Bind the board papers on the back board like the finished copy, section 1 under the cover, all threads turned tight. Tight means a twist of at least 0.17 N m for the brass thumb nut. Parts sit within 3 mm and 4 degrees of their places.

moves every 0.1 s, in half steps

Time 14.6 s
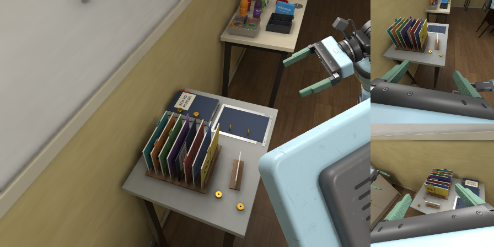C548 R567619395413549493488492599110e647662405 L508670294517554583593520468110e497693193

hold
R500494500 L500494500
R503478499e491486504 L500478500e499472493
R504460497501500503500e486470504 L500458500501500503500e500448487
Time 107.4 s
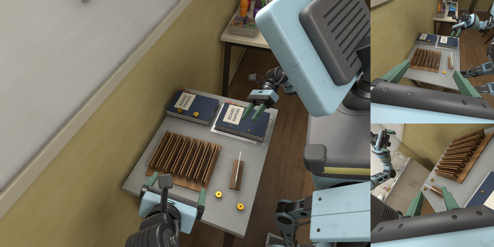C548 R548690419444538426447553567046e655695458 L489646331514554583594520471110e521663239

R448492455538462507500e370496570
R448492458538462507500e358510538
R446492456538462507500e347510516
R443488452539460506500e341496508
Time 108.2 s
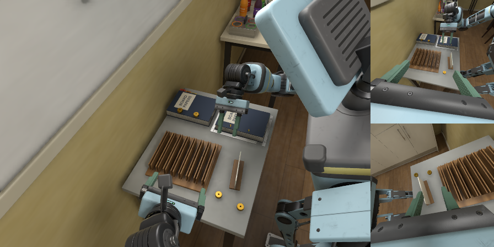C548 R526687400482575436408511538046e595690468 L489646331515554583594520471110e521663239

R472506453530442519500
R484514451525434520500
R492518451522428523500
R497522450520424523500
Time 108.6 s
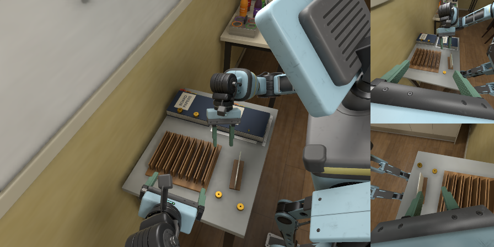C548 R522690390500585447401493489046e577684461 L489646331514554583594520471110e521663239

R498524452518424524500e440458480
R498524452518424524500e442450482
R498524454518426524500e441454472
R496524453520424523500e442452466
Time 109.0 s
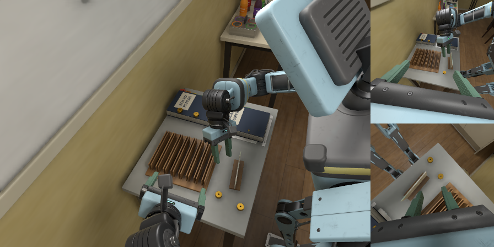C548 R522695381511591460420484442046e564675456 L489646331514554583594520471110e521663239

R495524454520424523500e445456458
R492522454519424526500e450462451
R492524454518424524500e451454452
R492522454520426523500e455452451
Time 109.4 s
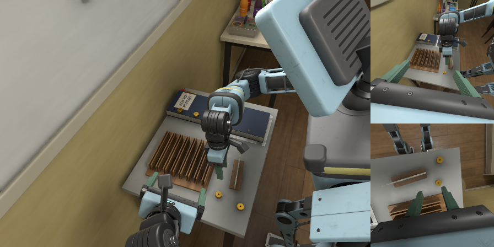C548 R520701370511598484475487404046e552666446 L489646331515554583594520471110e521663239

R490520458518428521500
R491520463514438519500
R494522468512448516500
R496542477508464512500
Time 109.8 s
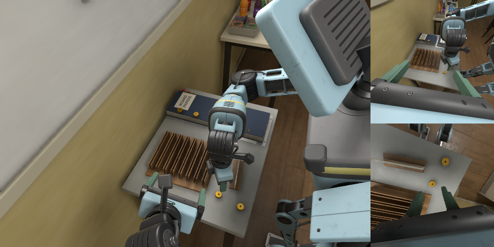C548 R518706363502600498519498402046e546660436 L489646331515554583594520471110e521663239

R495566485505478506500
R498572494503490503500
R500562497
R500538500
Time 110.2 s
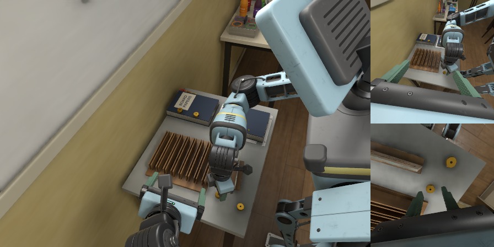C548 R518720362500600500526500403046e547665433 L489646331515554583594520471110e521663239

R500516500
R500502500
hold
hold
R498506504
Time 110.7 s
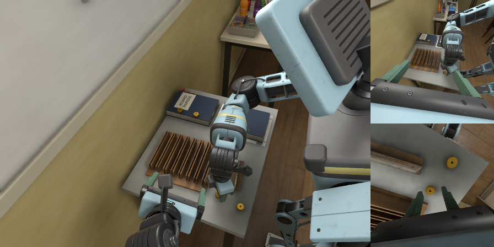C548 R518721362500600500526500403046e547666433 L489646331514554583594520471110e521663239

R495516507
R495524507
R498524504
R498518501
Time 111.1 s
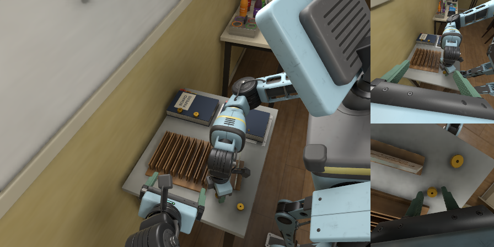C548 R517725363500600500525500403046e548667433 L489646331515554583594520471110e521663239

R500508500
hold
R500500500500500500474
hold
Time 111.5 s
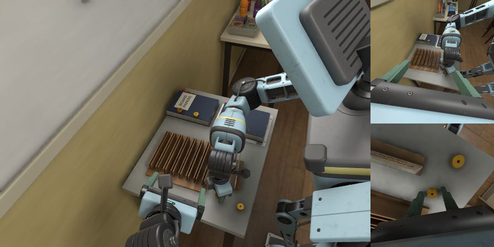C548 R517726363500600500526500403036e548668433 L489646331514554583594520471110e521663239

hold
hold
hold
hold
R500474500
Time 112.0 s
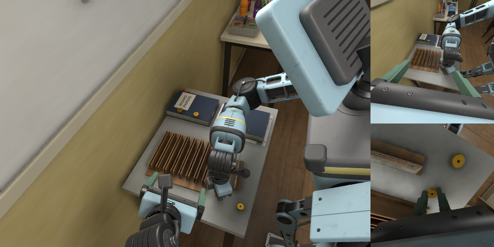C548 R517726363500600500525500403024e548668433 L489646331515554583594520471110e521663239

R501446502
R506416513500498500500
R515402529500494500500e495462534
R534426563500486500500
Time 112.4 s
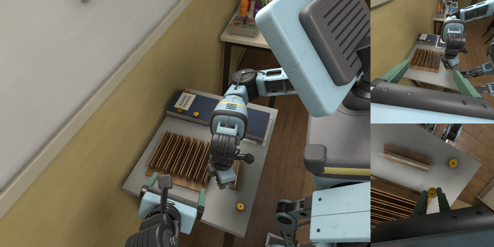C548 R519708367499600500528500404024e547661437 L489646331515554583594520471110e521663239

R553466595502480499500
R560488612500478500500
R564498617500476500500
R564502617502476499500
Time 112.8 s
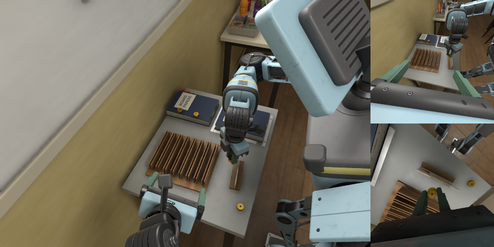C548 R532705390499600499544500410024e557658459 L489646331515554583594520471110e521663239

R563504615502476499500
R563504615502476499500
R564502614502476499500
R563500612502476499500
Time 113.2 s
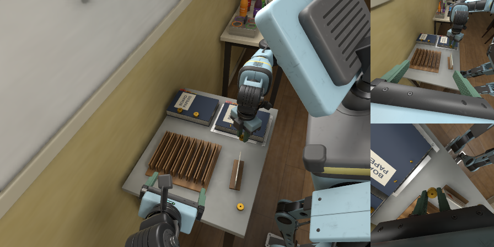C548 R546705415500600500559500419024e579655480 L489646331515554583594520471110e521663239

R558502603500478500500
R539514572500484500500
R523524541
R509518516502496499500
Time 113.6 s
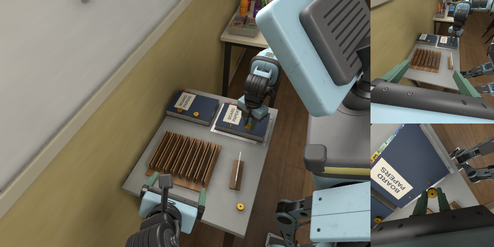C548 R553708428500600499567499425024e599652490 L489646331514554583594520471110e521663239

R501506504
hold
hold
R505514509
R509526516
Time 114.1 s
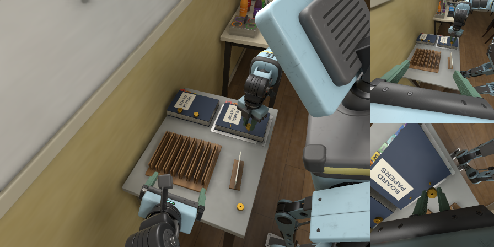C548 R554710429500600500567500426024e600652490 L489646331514554583594520471110e521663239

R507528515
R502524506
R501522502501500502500
R500520500501506502500
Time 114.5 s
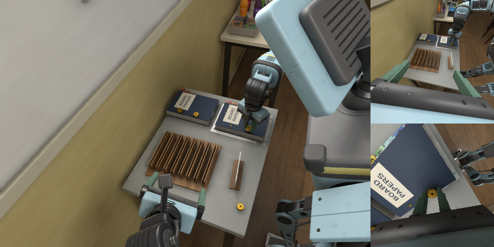C548 R555715431500600500567500426024e603654491 L489646331514554583594520471110e521663239

R500512500500532500500
R498504501500562500500
R498500501500590500500
R498500501499608498500e504506499
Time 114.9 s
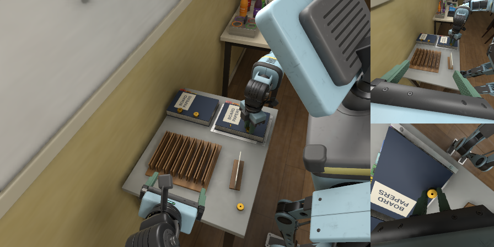C548 R555717431500600501532501405024e604656490 L489646331514554583594520471110e521663239

R498500501499616498500
R498500501499618498500
R498500501499618498500
R498500501500618500500
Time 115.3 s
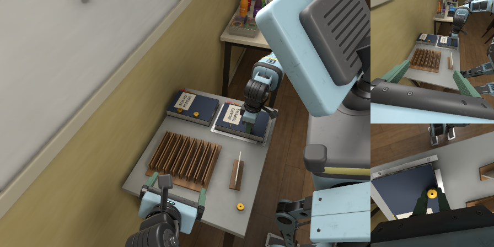C548 R555717431500600500449500414024e604658490 L489646331514554583594520471110e521663239

R498500501500616500500
R498500501500618500500e504508499
R498500501500618500500
R498500501499618498500
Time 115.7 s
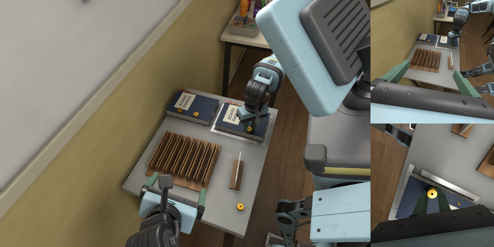C548 R555717431500600501401500483024e606661489 L489646331514554583594520471110e521663239

R500500500499618498500
R500500500499616498500
R500500500499618498500
R500500500499618498500e503510497
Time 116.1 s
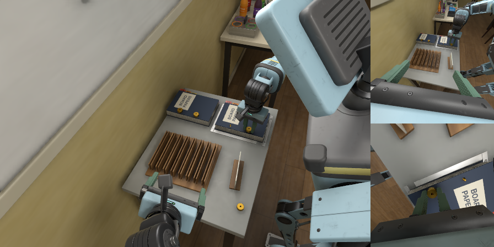C548 R555717431500600500423500564024e607665488 L489646331514554583594520471110e521663239

R500500500499618498500
R500500500499616498500
R500500500499618498500
R500500500499618498500
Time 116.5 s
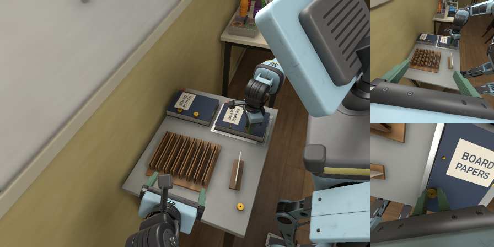C548 R555717431499600500498500600024e608668487 L489646331515554583594520471110e521663239

R498500501499618498500
R498500501499618498500e505514493
R498500501499618498500
R498500501499618498500
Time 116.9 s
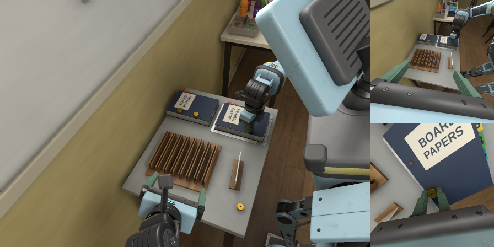C548 R555717431500600500575500566024e609672485 L489646331514554583594520471110e521663239

R498500501499618498500
R498500501500614500500
R498500501500600500500
R498500501500582500500e502512493
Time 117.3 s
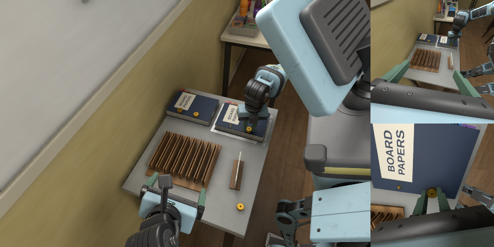C548 R555717431500600500600500499024e610677483 L489646331515554583594520471110e521663239

R498500501500548500500
hold
hold
hold
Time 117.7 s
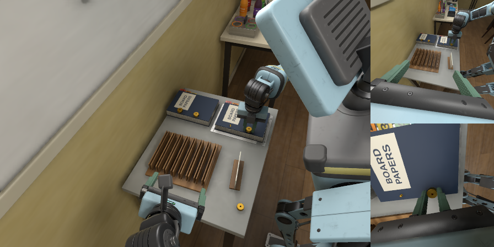C548 R555717431499600500595501470024e611677482 L489646331514554583594520471110e521663239

R498500501500500500510
hold
hold
hold
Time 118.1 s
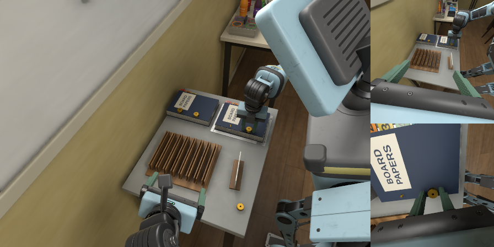C548 R555717431499600500595501469034e610677482 L489646331515554583594520471110e521663239

R502500499500482500500
R502500499500452500500
R500500500500424500500
R500500500500402500500
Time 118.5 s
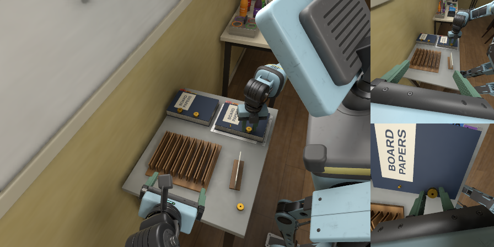C548 R555717431500600500600500509034e610675483 L489646331515554583594520471110e521663239

R501500502501390502500
R500500500501386502500
R502500499501386502500
R500500500501384502500e494476511
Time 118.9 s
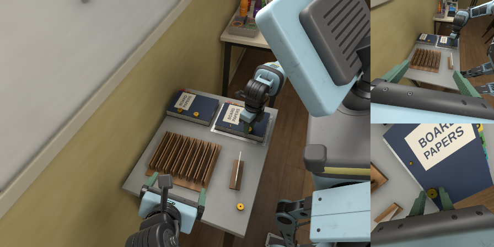C548 R555717431500600500559500581034e609672485 L489646331515554583594520471110e521663239

R500500500501386502500
R501500502500386500500
R500500500500384500500
R500500500501386502500
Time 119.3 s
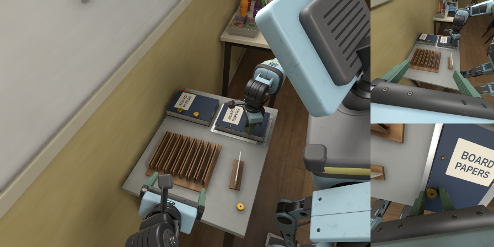C548 R555717431500600500479500598034e608667487 L489646331515554583594520471110e521663239

R500500500501386502500
R500500500500386500500
R498500501500386500500e494478508
R500500500501386502500
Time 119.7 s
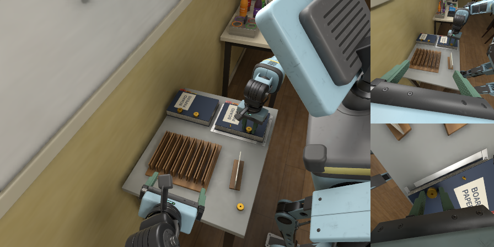C548 R555717431500600501413500550034e606664488 L489646331514554583594520471110e521663239

R500500500500386503500
R500500500500386500500
R498500501500386500500
R500500500501386502500
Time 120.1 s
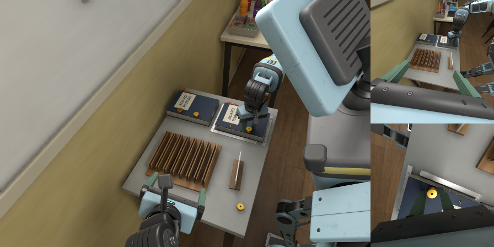C548 R555717431500600500405500468034e606661489 L489646331515554583594520471110e521663239

R500500500501386502500
R502500499500384500500e493482504
R500500500500386500500
R500500500501386502500
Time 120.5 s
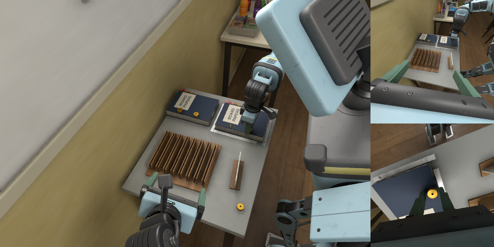C548 R555717431500600500451500413034e605658490 L489646331514554583594520471110e521663239

R500500500501386502500
R500498500501386502500
R500500500500394500500
R500500500500410500500
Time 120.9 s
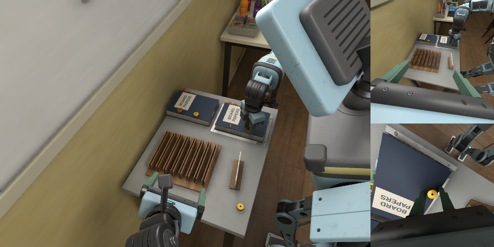C548 R555717431500600500531500405034e604656490 L489646331515554583594520471110e521663239

R499500498500438500478
R502500499500472500500
hold
R500500500500500500500
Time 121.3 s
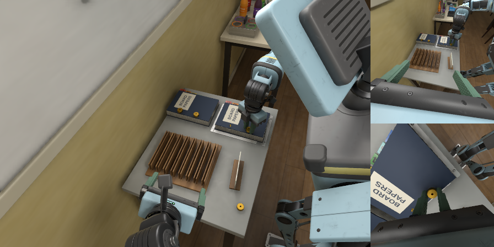C548 R555717431500600500556500417024e603655490 L489646331515554583594520471110e521663239

R500500500500516500500e498494501
R500500500500546500500
R500500500500578500500
R500500500499602498500
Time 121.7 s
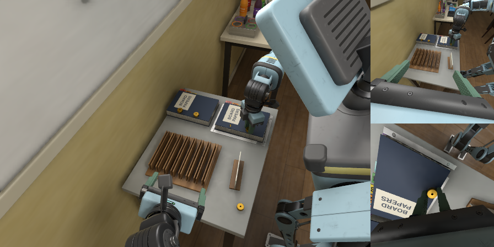C548 R555717431499600500518500402024e604655490 L489646331515554583594520471110e521663239

R500500500499614498500
R500500500499618498500
R500500500499618498500
R500500500499618498500e502508499
